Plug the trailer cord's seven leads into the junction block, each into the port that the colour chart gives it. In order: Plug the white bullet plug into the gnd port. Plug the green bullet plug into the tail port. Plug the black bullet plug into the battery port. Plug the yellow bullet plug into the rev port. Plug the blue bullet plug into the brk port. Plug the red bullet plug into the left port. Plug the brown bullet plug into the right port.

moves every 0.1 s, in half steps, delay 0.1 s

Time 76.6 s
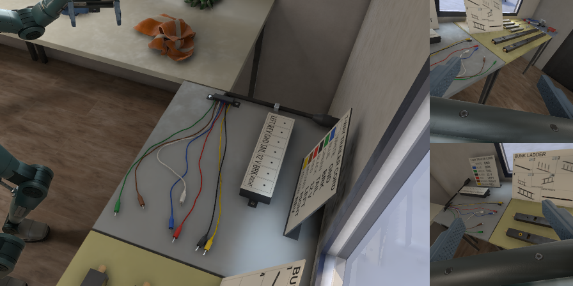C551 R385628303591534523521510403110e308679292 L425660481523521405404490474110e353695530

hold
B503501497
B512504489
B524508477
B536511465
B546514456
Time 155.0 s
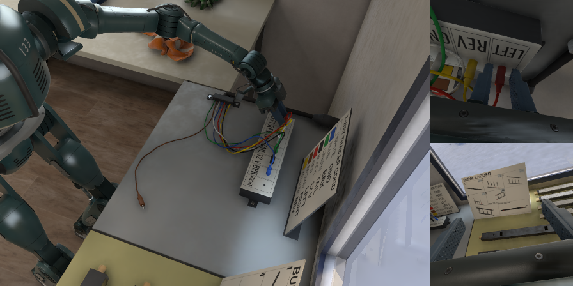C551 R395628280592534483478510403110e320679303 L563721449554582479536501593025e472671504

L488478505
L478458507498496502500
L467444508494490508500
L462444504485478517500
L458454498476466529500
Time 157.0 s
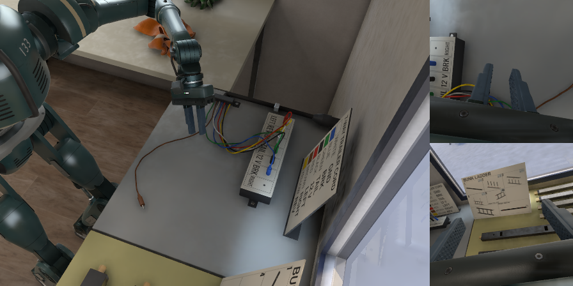C551 R395628280592534483478510403110e320679303 L493705419513581444417540538025e461665521

L408528434476466527500
L412534435474466529500
L414536435474464531500
L420538435472462530500
L430540438472462530500
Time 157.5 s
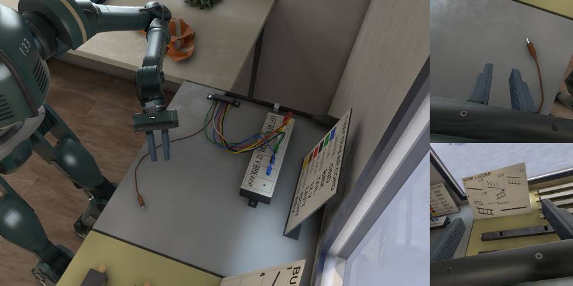C551 R395628280592534483478510403110e320679303 L469713401514570430402521502025e461677516

L445542447476466529500
L464540458481472523500
L482534471489484513500
L491526481
L498514492
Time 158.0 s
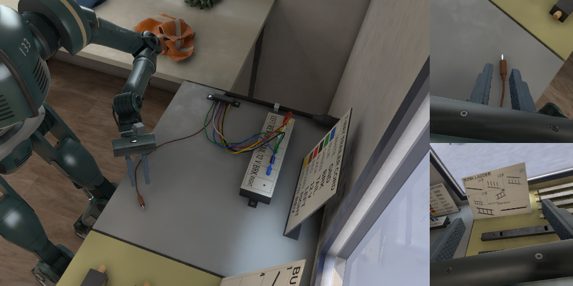C551 R395628280592534483478510403110e320679303 L459723389518561423403499477025e453698507

hold
L500500500
hold
L500500498500500500496
L500504494
L501508488500498500500
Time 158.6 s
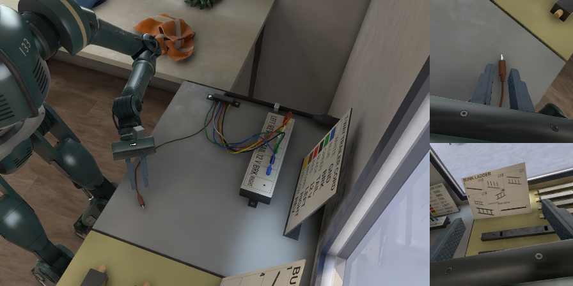C551 R395628280592534483478510403110e320679303 L458724388518561423403500477021e452700506

L501512482500496500500
L499516478500494500500
L499520478500494500500
L499522484500494498500
L501520490
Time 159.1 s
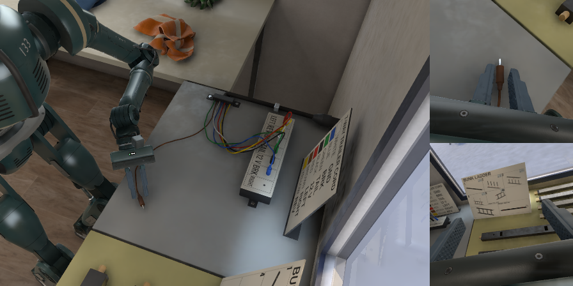C551 R395628280592534483478510403110e320679303 L459728383521561423404500473021e450705500

L502516496500498500500
L500510498
L500508500
hold
hold
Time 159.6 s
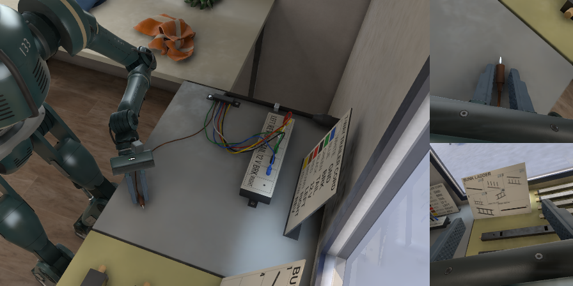C551 R395628280592534483478510403110e320679303 L459731382523560423404500472021e448707499

hold
L502504500500500500479
hold
hold
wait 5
L502492500502500500500
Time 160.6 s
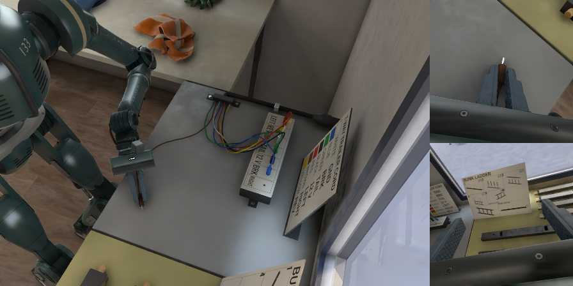C551 R395628280592534483478510403110e320679303 L459731382523560423404500472011e448707499

L504480500504504498500
L512468501511514489500
L520464505519526479500
L532458506526534473500
L544458509528538470500
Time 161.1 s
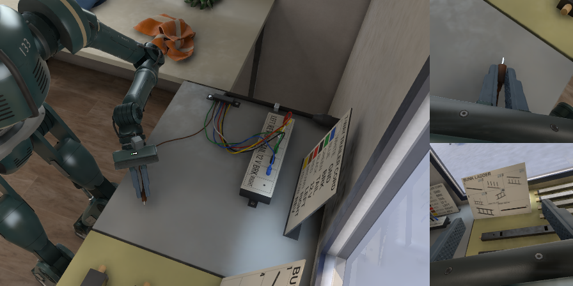C551 R395628280592534483478510403110e320679303 L462725383520566427402512485011e455703498

L553458511530540468500
L559460512530540466500
L565464512530540466500
L571466512530540468500
L575470512532540468500
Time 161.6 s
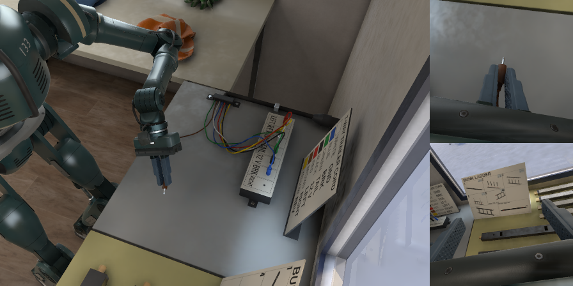C551 R395628280592534482478510403110e320679303 L475715386517577439410538523011e470686493

L577474513532542468500
L579476513530542466500
L583478513530540466500
L585484511530540466500
L584488509530540468500
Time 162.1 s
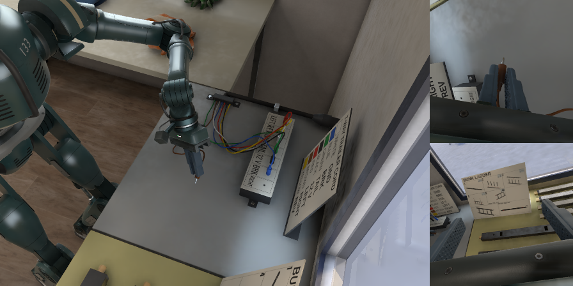C551 R395628280592534482478510403110e320679303 L499708390524587458444548568011e478674488

L582490509530540468500
L582494509530542466500
L578498507530542466500
L574502506530540466500
L570506504530540466500
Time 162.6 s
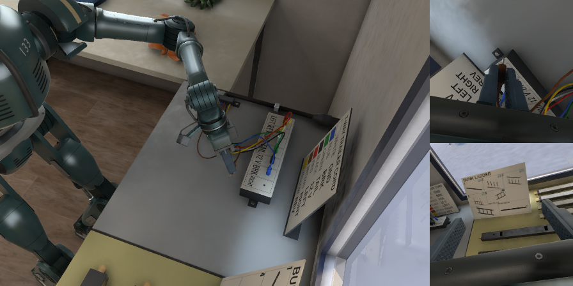C551 R395628280592534483478510403110e320679303 L520706392537588471488535593011e481667481

L566510502530540466500
L558514499530540468500
L550516497528538470500
L544520497522530475500
L536522494515520483500
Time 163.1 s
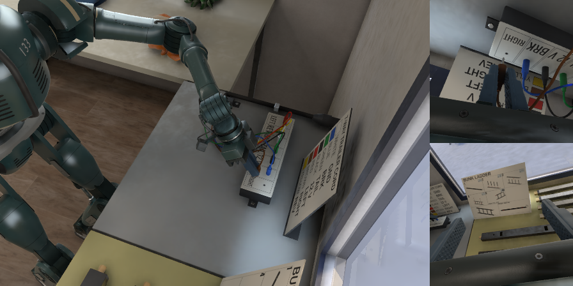C551 R395628280592534483478510403110e320679303 L536710392553582478529507595011e482664476

L526520494507510490500
L518516497
L510510499500500500500
hold
hold
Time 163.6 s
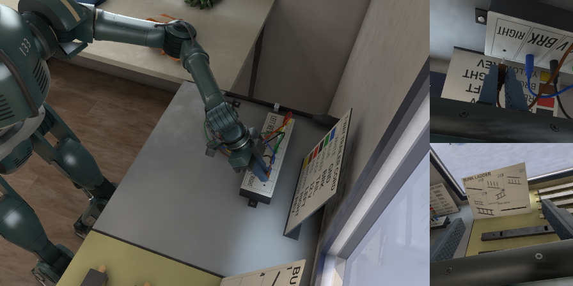C551 R395628280592534483478510403110e320679303 L542714391557580478535500594011e482665473

hold
L500504502
L500510500
L498512500
L498510500
L500508500
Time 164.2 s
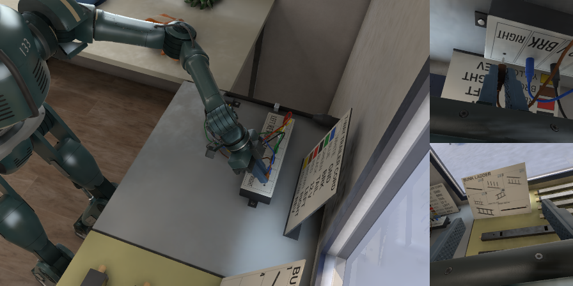C551 R395628280592534483478510403110e320679303 L542716391557580478535500594011e482666472

L500506500
L500506500500502500500
L500506500
L500510502
L498512502502500502500
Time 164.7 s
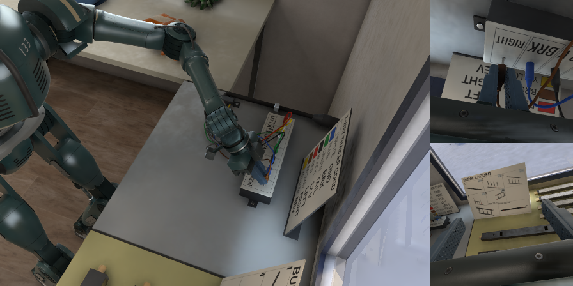C551 R395628280592534483478510403110e320679303 L542717391556580478536500593011e482667473

L500512502
hold
hold
hold
L498510502
L498518502
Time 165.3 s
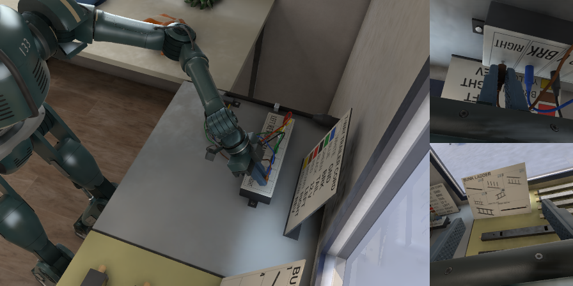C551 R395628280592534483478510403110e320679303 L541719391556580478536500593011e482667472

L498526502502498504500
L496534504
L496540504504500506500
L496544506
L496548506506500508500
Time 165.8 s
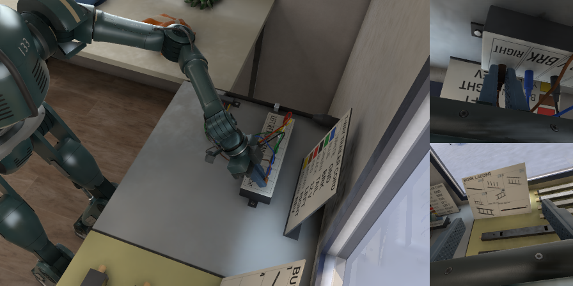C551 R394627280592534483478510403110e320679303 L541721391557579478535501594011e481668472

L494550506
L494552506
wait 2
L496538504506502508500
L498524502504502506500
L498514502502500504500
L500504500502500502500
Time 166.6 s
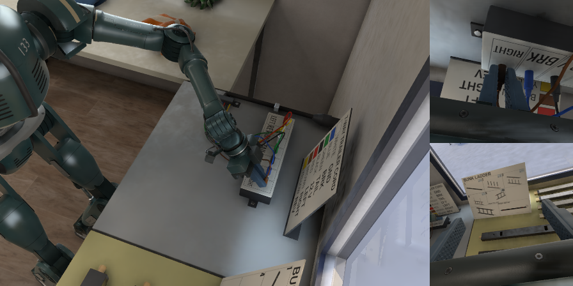C551 R394628280592534483478510403110e320679303 L541721391557579478535501593011e481669472

L500498500
L500496498500500500500
L500494498
hold
hold
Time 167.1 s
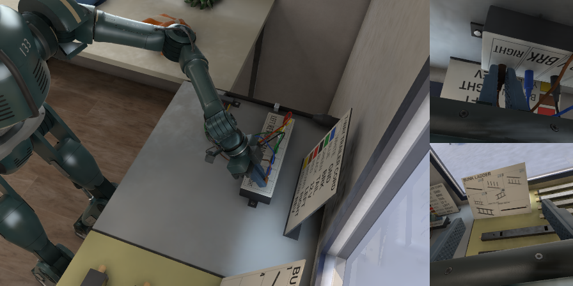C551 R395628280592534483478510403110e320679303 L541721391557579478535500594011e482668472

L500498500500500500500
L500502500500500500514
hold
hold
hold
hold
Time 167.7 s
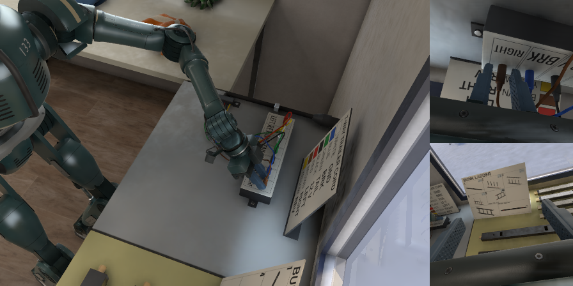C551 R395628280592534483478510403110e320679303 L542721391557580478535500594025e482668472

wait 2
L496494502
L490484503
L482468507
L471454510
L463442516
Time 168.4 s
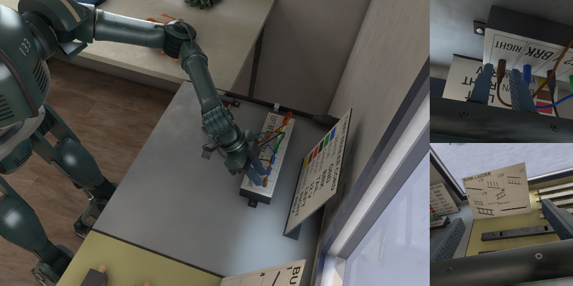C551 R395628280592534483478510403110e320679303 L539717392557580478535500594025e482667474

L457436517
L451438519
L449440519
L447442521
L445444523
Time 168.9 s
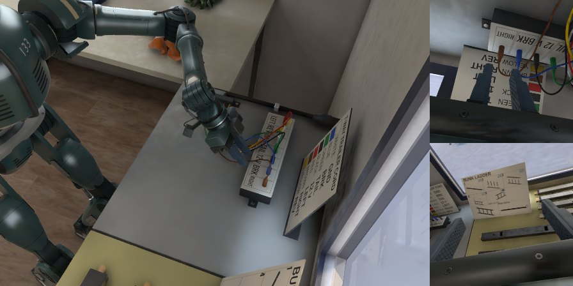C551 R395628280592534483478510403110e320679303 L526699397557579478535500594025e482660482

L447452521
L453460517500500502500
L467474512
L480484507
L492494504
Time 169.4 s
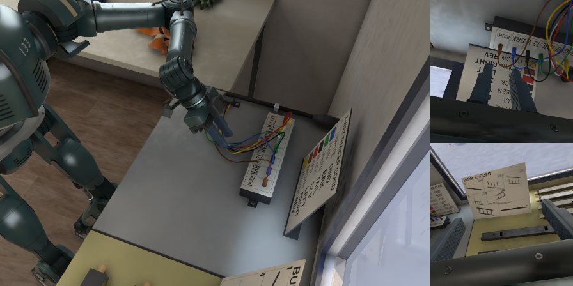C551 R395628280592534483478510403110e320679303 L514689402556580478535500593025e481656488

L498498502
hold
hold
hold
hold
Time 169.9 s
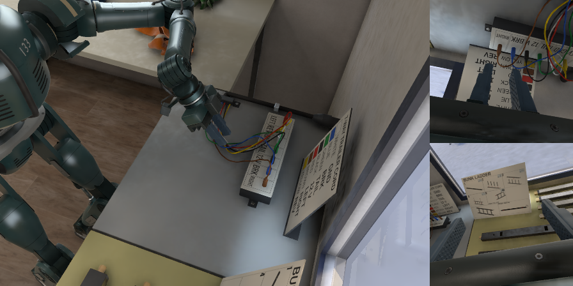C551 R395628280592534483478510403110e320679303 L513688402556580478535500594025e481655489

hold
hold
hold
hold
hold
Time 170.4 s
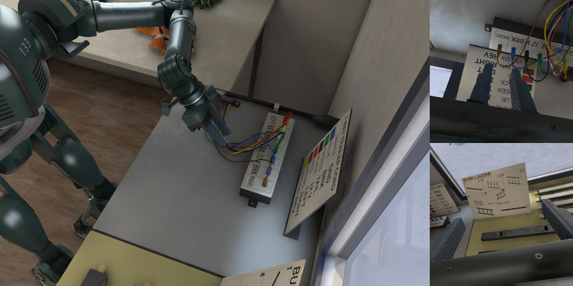C551 R395628280592534483478510403110e320679303 L513688402556580478535500594025e481655489

done
